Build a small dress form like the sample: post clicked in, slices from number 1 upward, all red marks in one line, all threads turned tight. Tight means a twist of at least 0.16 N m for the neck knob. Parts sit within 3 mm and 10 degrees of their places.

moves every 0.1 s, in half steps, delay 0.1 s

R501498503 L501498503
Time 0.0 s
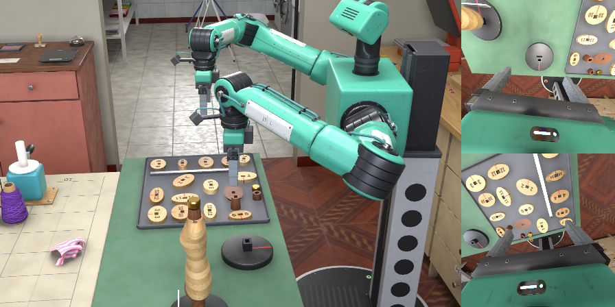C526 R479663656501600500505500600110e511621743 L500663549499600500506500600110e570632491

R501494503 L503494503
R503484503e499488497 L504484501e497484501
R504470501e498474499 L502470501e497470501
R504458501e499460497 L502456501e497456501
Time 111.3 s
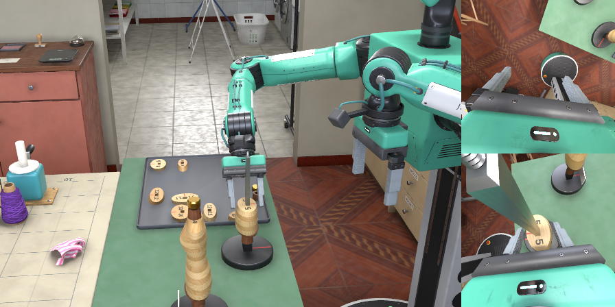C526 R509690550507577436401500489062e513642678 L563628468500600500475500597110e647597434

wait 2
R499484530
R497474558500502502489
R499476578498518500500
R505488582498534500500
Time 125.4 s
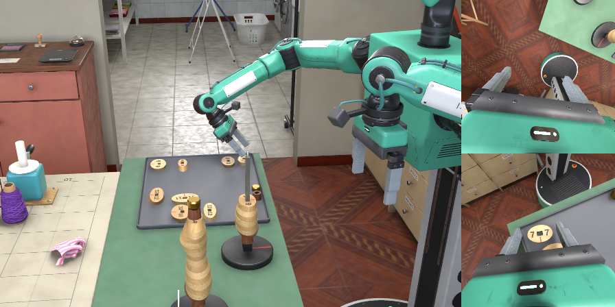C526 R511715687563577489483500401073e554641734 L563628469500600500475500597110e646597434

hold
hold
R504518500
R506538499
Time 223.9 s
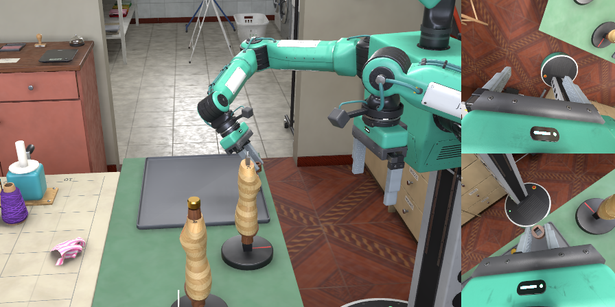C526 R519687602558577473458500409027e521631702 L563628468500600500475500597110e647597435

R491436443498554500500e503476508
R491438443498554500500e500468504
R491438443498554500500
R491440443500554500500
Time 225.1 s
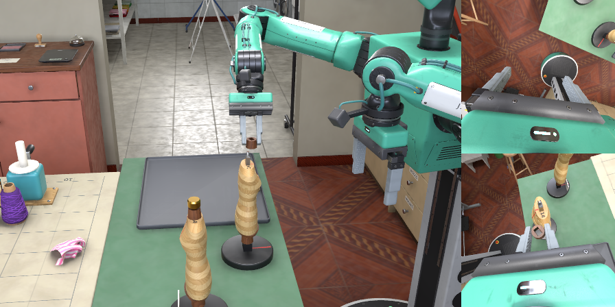C526 R511651564498577436400500503027e518604693 L563628468500600500475500597110e647597435

R489466441498552500500
R490474449500544498500
R492482458500534498500
R496490478498520500500
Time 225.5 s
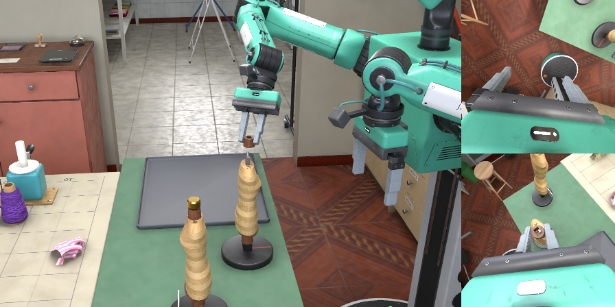C526 R509645552478577441407501536027e516592679 L563628468500600500475500597110e647597435

hold
hold
R502500506500500500500
R502502502e499496494
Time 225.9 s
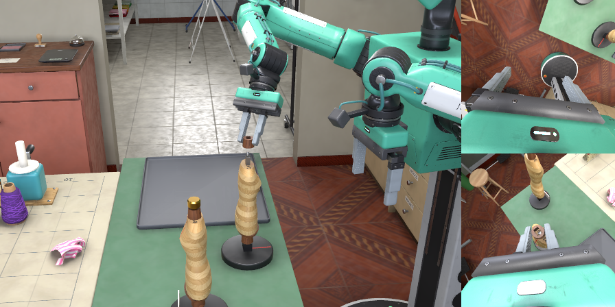C526 R508645550474577441409501542027e515590674 L563628468500600500475500597110e646597435

R500518502e498500494
R501532506e494514499
R501534508500500500500
R501522506
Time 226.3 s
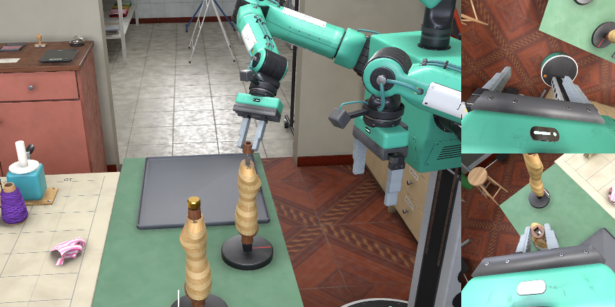C526 R508649550474577442409500542027e515591674 L563628468500600500475500597110e647596435

R500516504
R502514502
hold
R502502504
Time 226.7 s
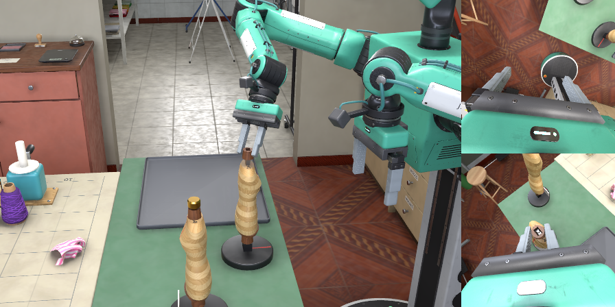C526 R508653550474577442409500542027e514593674 L563628468500600500475500597110e647596435

R502498504
hold
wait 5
R502510504
R502518504
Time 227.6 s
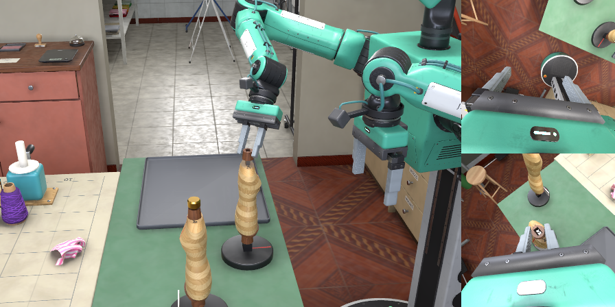C526 R508653550474577442409500542027e514594674 L563628468500600500475500597110e647596435

R502518504500494500500
R502512504500490500500
R502506504500486500500
R502502504500484500500
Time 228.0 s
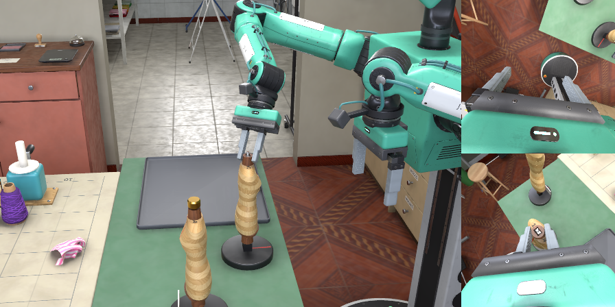C526 R508657550476577441407500537027e513596674 L563628468500600500475500597110e647596435

R502498504500488500500
hold
hold
R502498504500500500511
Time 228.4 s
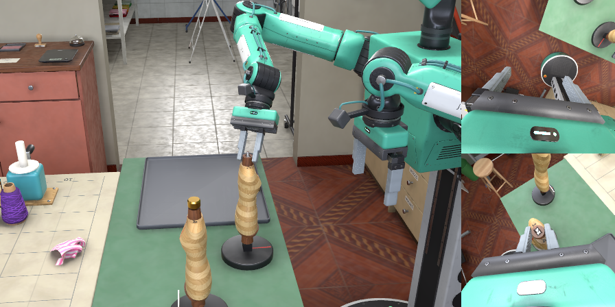C526 R508657550480577439405500531027e513597675 L563628468500600500475500597110e647596435

hold
hold
hold
hold
hold
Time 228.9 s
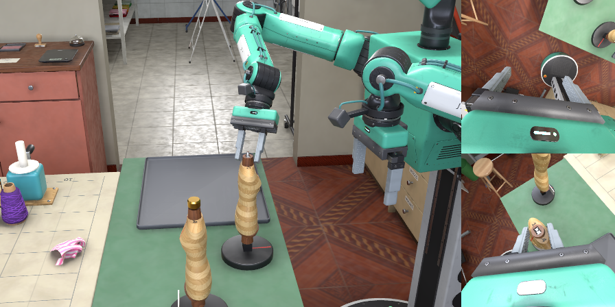C526 R508657550480577439405500532038e513597675 L563628468500600500475500597110e647596435

hold
R511486531e510488525
R519476563502502500503
R522490596508512495500
R522520613513522491500
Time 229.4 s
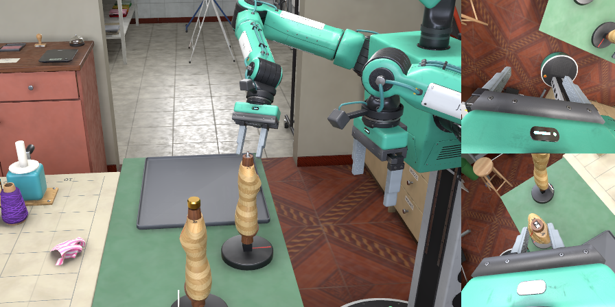C526 R510655556480577440405500532041e515595681 L563628468500600500475500597110e647596435

R516550617519532488500e525504562
R509572612525540484500e518506545
R507582610527542482500e513516537
R509584610525542482500e513520535
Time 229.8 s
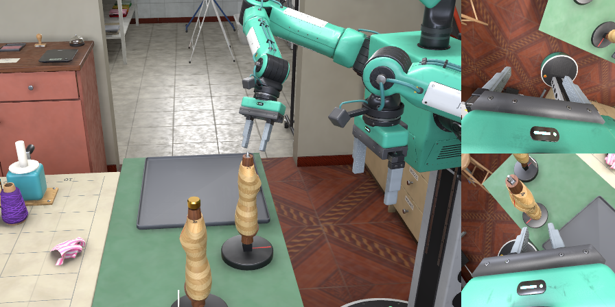C526 R513663579475586455414503551041e521595694 L563628468500600500475500597110e647597435

R511582611523542482500
R514582613522542478500
R511580611520542476500
R513580609518542476500e521532540
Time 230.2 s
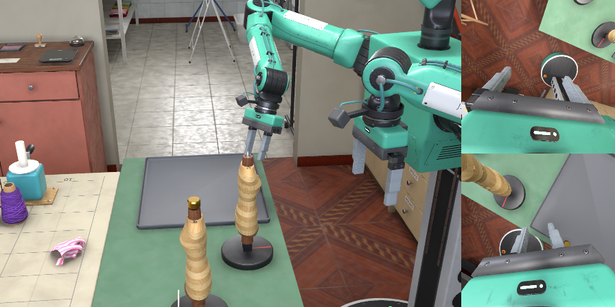C526 R515680601478595477434503575041e524601703 L563628468500600500475500597110e647597435

R515580607518542474500
R515580605516542475500
R514584595514538477500
R513588579510530481500
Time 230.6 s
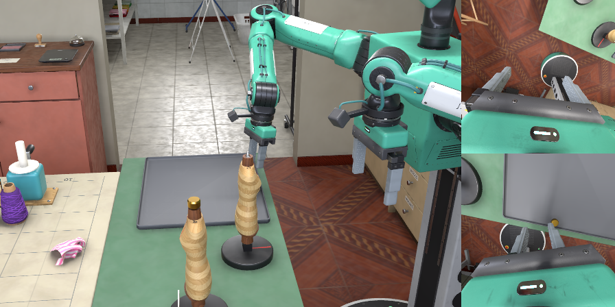C526 R517697623491599494460502591041e530609714 L563628468500600500475500597110e647596435

R508578549507518487500e509552517
R504562524503510494500
R501534508
R502510500
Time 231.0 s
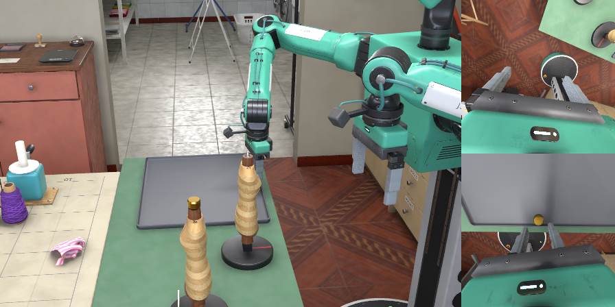C526 R519714635501600500475501597041e532619718 L563628469500600500475500597110e647597435

R502500500
hold
hold
hold
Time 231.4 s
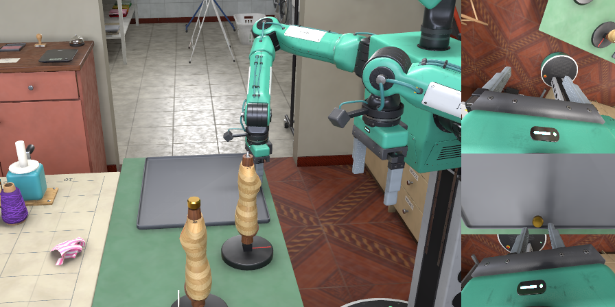C526 R519715635500600500475500597041e532619718 L563628468500600500475500597110e647597435

R500498500
R500498498
hold
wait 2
R500524502
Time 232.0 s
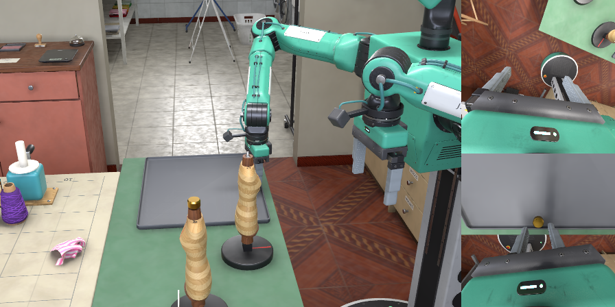C526 R519715635500600500475500597041e532619718 L563628468500600500475500597110e647597435

R500546502
R500552502
R500542502
R502526502
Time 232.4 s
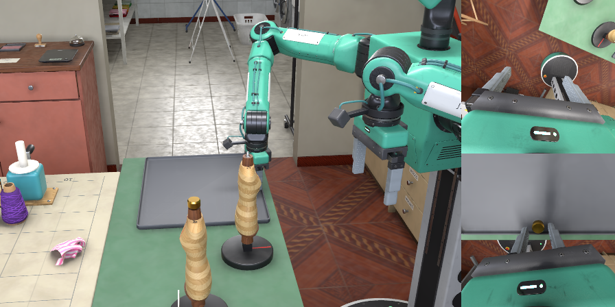C526 R518723635501600500475500597041e530623716 L563628468500600500475500597110e647597435

hold
hold
hold
R500498502500500500468
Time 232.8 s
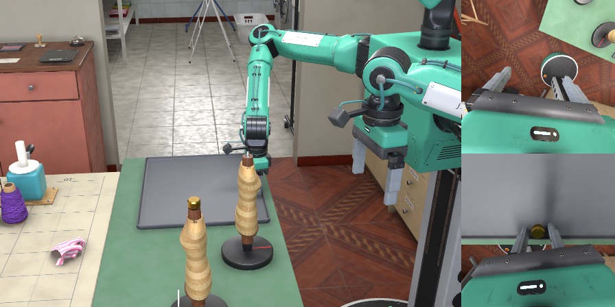C526 R518726635500600500475500597041e530625715 L563628468500600500475500597110e647597435

hold
hold
hold
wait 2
R502468500
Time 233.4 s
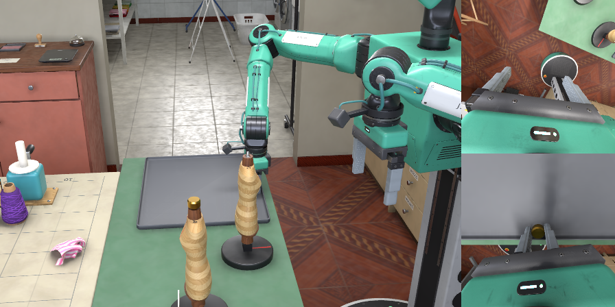C526 R518726635501600500475500597026e530625715 L563628468500600500475500597110e647597435

R502436496500496502500e505468508 Le496496500
R501408484500486502500e502456500
R499398468500474500500e493450489
R496402450502462498500
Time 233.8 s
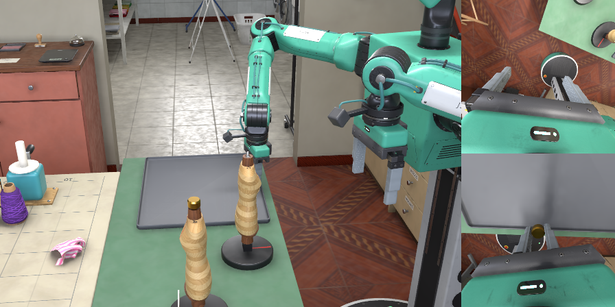C526 R518712633500600500469500595026e531619717 L563628469500600500475500597110e647596435

R493416440502454500500
R494426434500450500500
R494428434500448500500
R494428434500448500500e469460440
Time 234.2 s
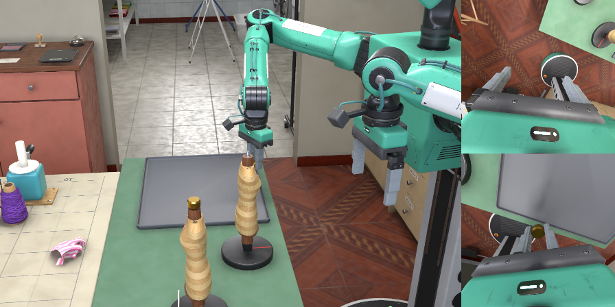C526 R517695620500600500439500579026e526610709 L563628468500600500475500597110e646597435

R494430434500448500500e473456444
R494430434500448500500
R492430434500448500500
R492430434500448500500
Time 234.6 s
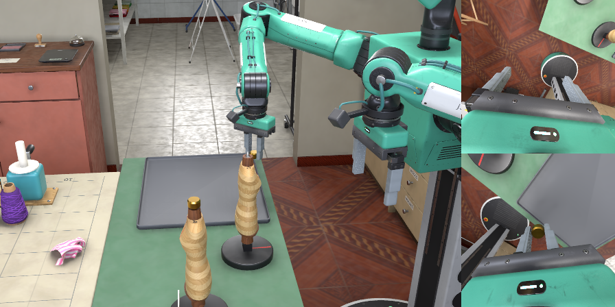C526 R515681606500600501414500551026e520602697 L563628468500600500475500597110e647597435

R493432436498448500500
R495434436498450500500
R494434434500450500500e485470437
R494434432500448502500e486470433
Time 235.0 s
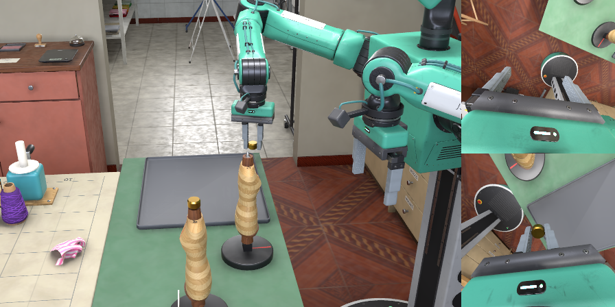C526 R513667592500600500401500516026e517596685 L563628468500600500475500597110e647597435

R492436430500448502500e488476433
R492442430500448500500e490482433
R492442430500448500500e492484430
R494444428498448500500e492490428
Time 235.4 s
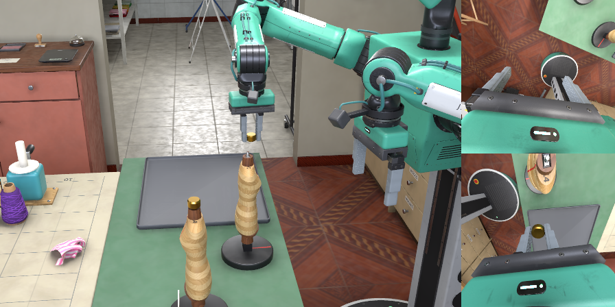C526 R511654577500600501402500478026e514590671 L563628468500600500475500597110e647597435

R494448426498450500500e494490426
R492456424500450500500e497490422
R492462424500450502500
R494470434498458502500
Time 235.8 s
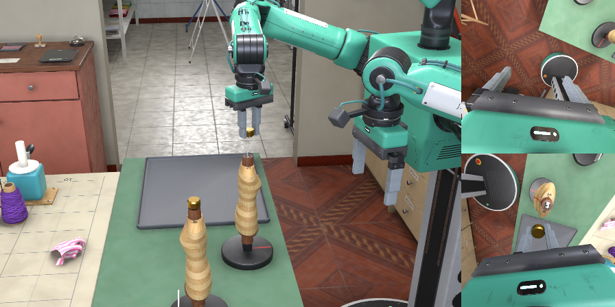C526 R510644561500600501417501444026e513588656 L563628468500600500475500597110e647597435

R496480450498470500500
R498490476498484500500
R501496494
hold
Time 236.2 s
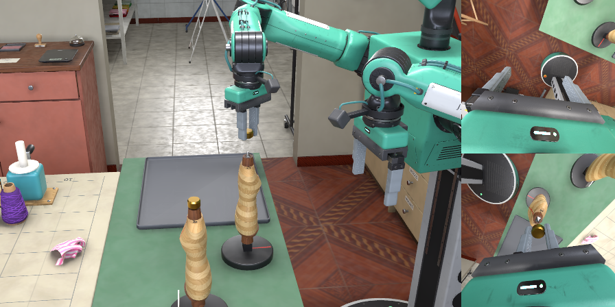C526 R509641551500600500429500430026e514588645 L563628468500600500475500597110e647597435

R502498504500500500500
hold
R500502502
R500520502
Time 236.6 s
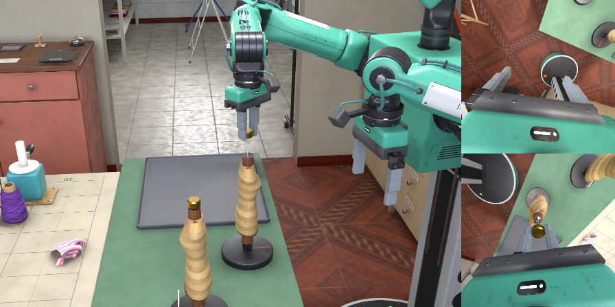C526 R509641551500600500429500430026e514588645 L563628468500600500475500597110e647597435

R502538504
R502542504
R500532504e496512496
R502518502
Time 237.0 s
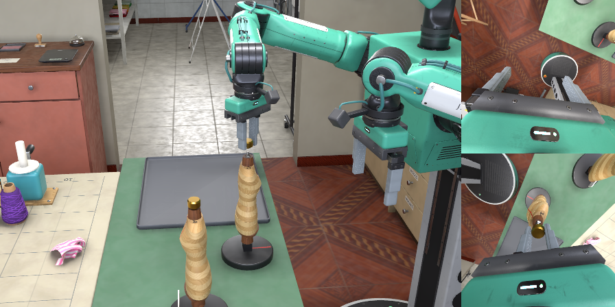C526 R508648551500600500429500430026e512591645 L563628468500600500475500597110e647597435

hold
hold
hold
R500498504
hold
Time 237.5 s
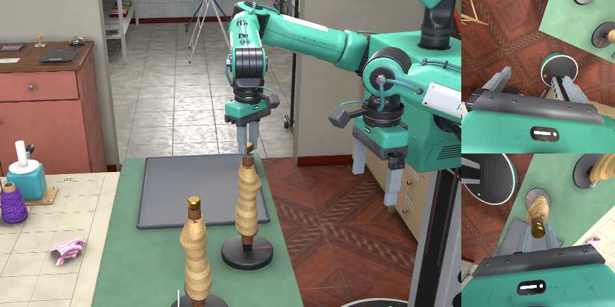C526 R509650551500600500429500430026e512592645 L563628468500600500475500597110e647596435

hold
R502498506
hold
hold
hold
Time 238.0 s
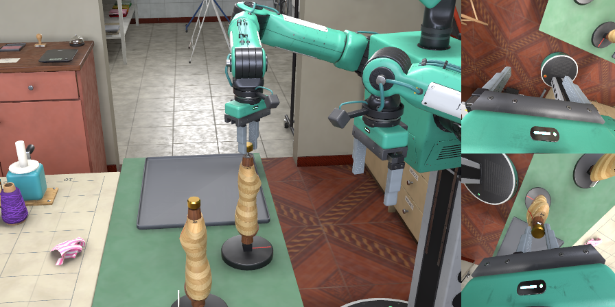C526 R509650552500600500429500430026e512592645 L563628468500600500475500597110e647596435

hold
R502502502
R502504502
R502506502
R502504502
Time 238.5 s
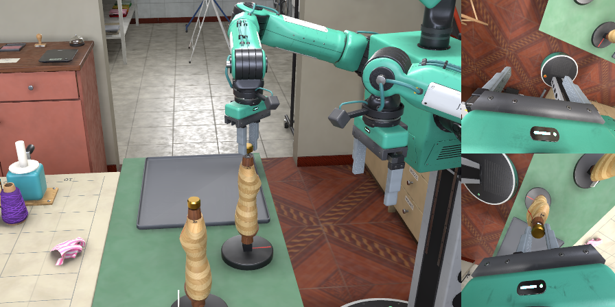C526 R509651552500600500429500430026e512592645 L563628468500600500475500597110e647596435

R502504504
R502504504
R500504504
R502498504
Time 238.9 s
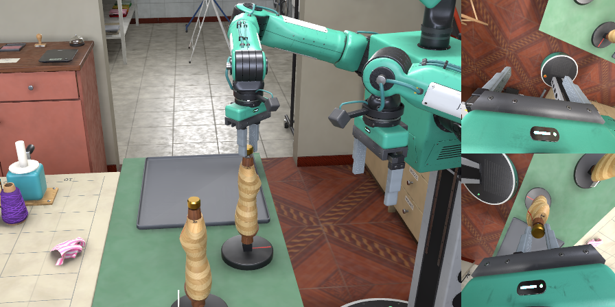C526 R509652552500600500429500430026e512593645 L563628468500600500475500597110e647596435

R500498504
hold
hold
hold
hold
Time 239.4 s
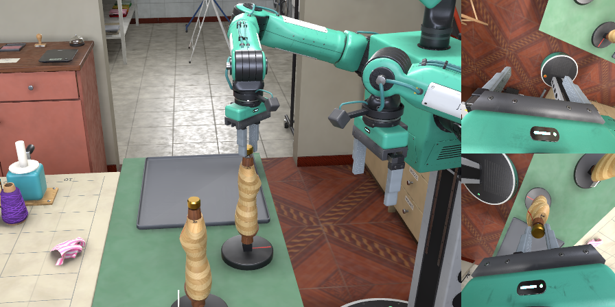C526 R509652552500600500429500430026e512593645 L563628468500600500475500597110e647596435

R500498502500506500500
R502500502500538500500
R502500502500574502500
R502500502500592500500
R502502502500596500500
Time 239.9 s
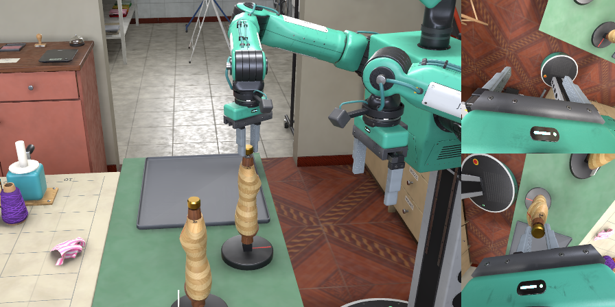C526 R509652552500600500413500451026e512592645 L563628468500600500475500597110e647596435

R502502502500596500500
R502502502500596500500
R502500502500596500500
R502500502500596500500
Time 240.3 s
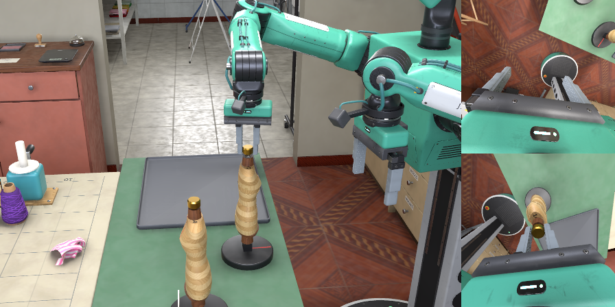C526 R509652551500600501402500518026e513590644 L563628468500600500475500597110e647596435

R502500502500596500500
R502502502500596500500
R502502502500596500500
R502500502500596500500
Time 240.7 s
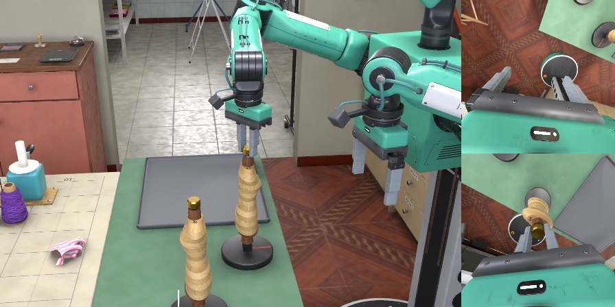C526 R509652551500600501436500577026e514587644 L563628468500600500475500597110e647596435

R502500502500596500500
R502500502500596500500
R502502502500596500500
R502502502500596500500
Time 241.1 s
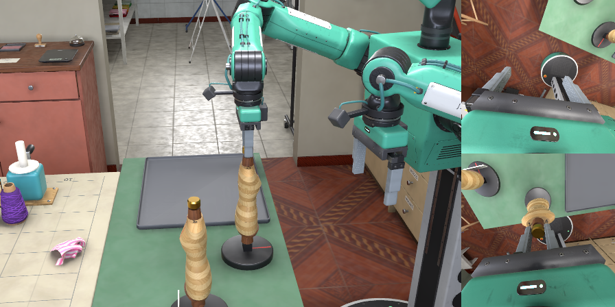C526 R509652552500600501500499600026e515584644 L563628468500600500475500597110e647596435

R502500502500596500500
R502500502500596500500
R502502502498596500500
R502502502498596500500
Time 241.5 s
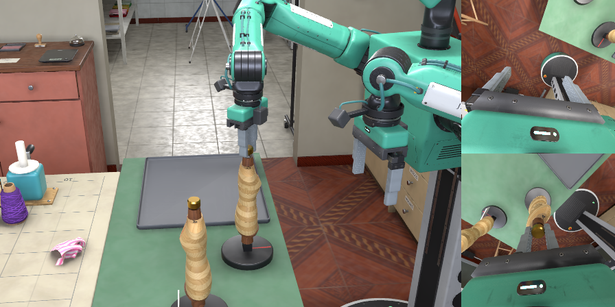C526 R509652552501600501564499577026e517581643 L563628468500600500475500597110e647596435

R502500500500582500500
R502500500500546500500
hold
hold
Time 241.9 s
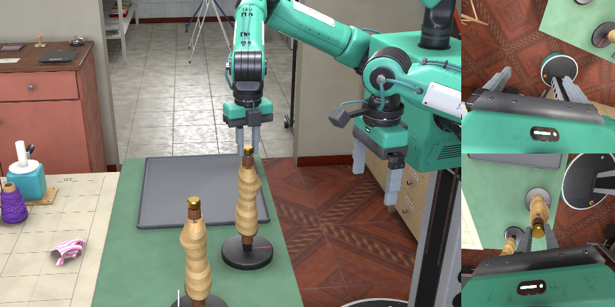C526 R509652551500600500595499533026e518577642 L563628468500600500475500597110e647596435

R502498502500500500500
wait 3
R502498502500500500500
hold
hold
